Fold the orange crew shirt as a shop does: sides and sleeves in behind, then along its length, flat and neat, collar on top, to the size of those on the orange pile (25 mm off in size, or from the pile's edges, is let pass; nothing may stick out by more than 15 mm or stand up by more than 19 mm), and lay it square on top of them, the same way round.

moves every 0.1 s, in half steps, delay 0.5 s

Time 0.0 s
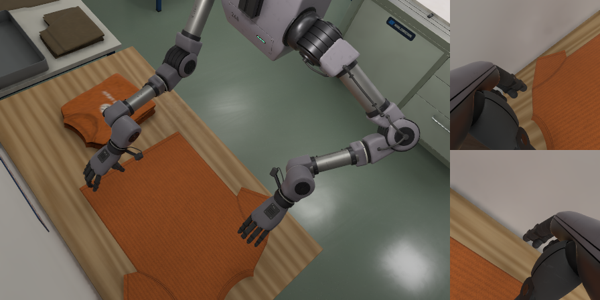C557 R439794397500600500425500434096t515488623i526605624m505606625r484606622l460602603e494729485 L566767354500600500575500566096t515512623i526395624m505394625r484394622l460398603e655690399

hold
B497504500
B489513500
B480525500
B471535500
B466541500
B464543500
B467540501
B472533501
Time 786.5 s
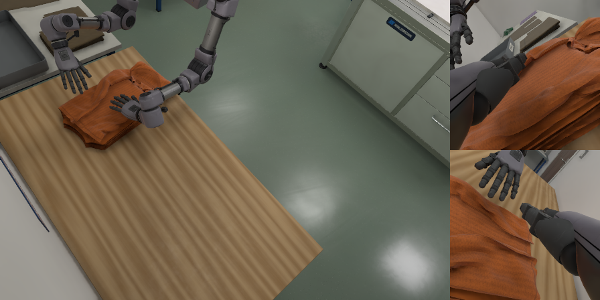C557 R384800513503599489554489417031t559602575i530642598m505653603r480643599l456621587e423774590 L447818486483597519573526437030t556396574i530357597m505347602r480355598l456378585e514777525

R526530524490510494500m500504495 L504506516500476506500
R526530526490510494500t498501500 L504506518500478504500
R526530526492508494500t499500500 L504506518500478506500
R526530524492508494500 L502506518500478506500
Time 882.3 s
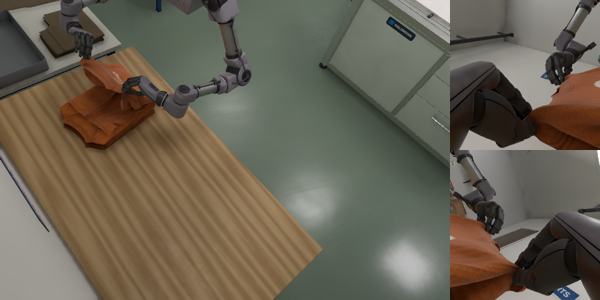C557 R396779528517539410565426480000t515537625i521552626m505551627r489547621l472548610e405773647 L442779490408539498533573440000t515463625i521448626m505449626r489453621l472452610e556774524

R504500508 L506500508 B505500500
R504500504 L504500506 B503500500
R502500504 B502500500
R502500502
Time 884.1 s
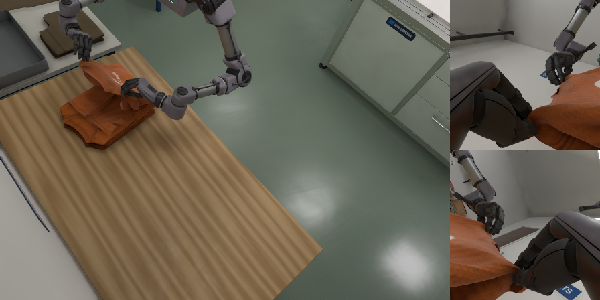C557 R394782525518542411563425478000t515537625i521552626m505551627r489547621l472548610e404773643 L440782487409542500535575443000t515463625i521448626m505449626r489453621l472452610e553774521

R482516478510502494500 L484518478508498492500
R484518478510500494500 L484518478508498492500
R482518478508500494500 L484516478508500492500
R482516480508502494500 L484516478508500492500
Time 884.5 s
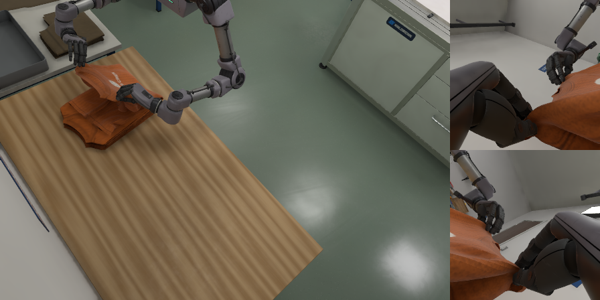C557 R390786521520547414559424472000t515537625i521552626m505551627r489547621l472548610e404776635 L437786483412547502539576448000t515463625i521448626m505449626r489453621l472452610e546777520

R486514484508502496500 L486514482506498494500
R490514488508500496500 L490514488506498494500
R490514486508500494500 L490514486506500494500
R488514484508500494500 L488514484506500492500
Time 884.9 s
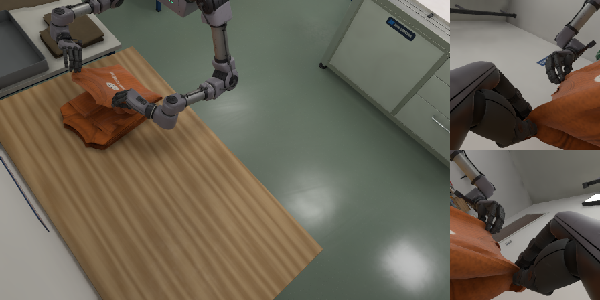C557 R386790516522552417555424467000t515537625i521552626m505551627r489547621l472548610e404778628 L433790478415552504544576453000t515463625i521448626m505449626r489453621l472452610e539779518

R486518482510500494500 L486518482508500490500
R484520482512500494500 L484520482510500490500
R484520482512502494500 L484520480510498490500
R484520480512502494500 L486520478508498490500
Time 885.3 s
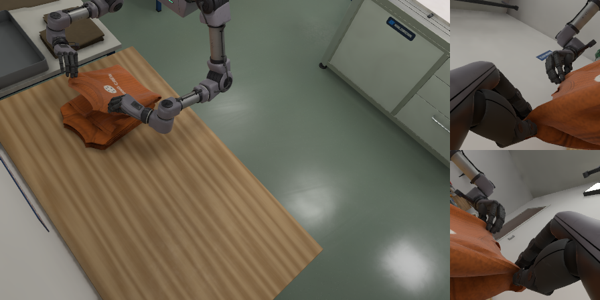C557 R383793513523555420552424462000t515537625i521552626m505551627r489547621l472548610e404779624 L430793475417555506547577457000t515463625i521449626m505449626r489453621l472452610e535779517

R484520480512500494500 L486520480508500490500
R484518482512500494500 L484518482510500492500
R486518482510500494500 L484518482508498492500
R488518484510500494500 L488518484508498492500
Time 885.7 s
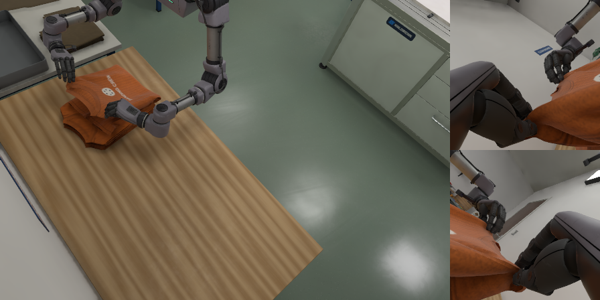C557 R380798509527560425548424456000t515537625i521552626m505551627r489547621l472548610e403780616 L427798471421560511553576462000t515463625i521449626m505449626r489453621l472452610e528780514

R488514486508502494500 L490514486506500492500
R490512488506502496500 L492512488504500494500
R496506494504500498500 L494506492502500496500
hold
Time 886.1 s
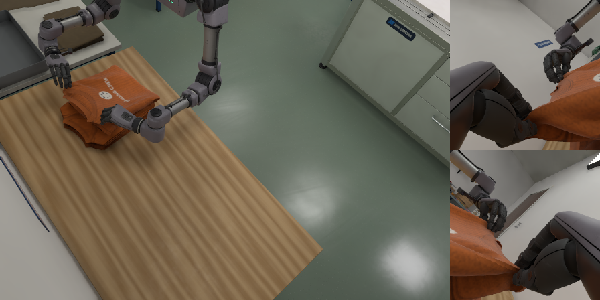C557 R377802505530565430544426449000t515537625i521552626m505551627r489547621l472548610e401779609 L424802467425565515558575468000t515463625i521449626m505449626r489453621l472452610e521780511

R500500500
hold
hold
hold
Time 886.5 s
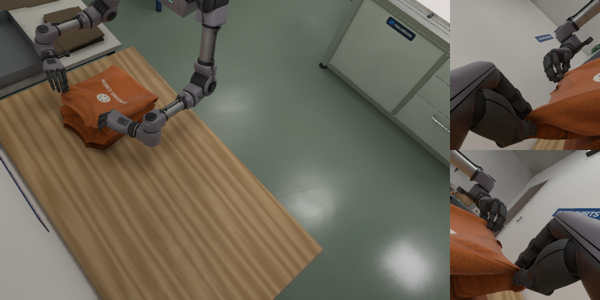C557 R375805502532567433541427446000t515537625i521552626m505551627r489547621l472548610e400779605 L422805464428567517561573471000t515463625i521449626m505449626r489453621l472452610e518779509

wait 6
R496508496502500500500 L498508496502500498500
R494516494504500498500 L496516492504500498500
R494518490 L494518490504500498500
R494518490504500498500 L494518490504500496500
R494518492504500496500 L494518490
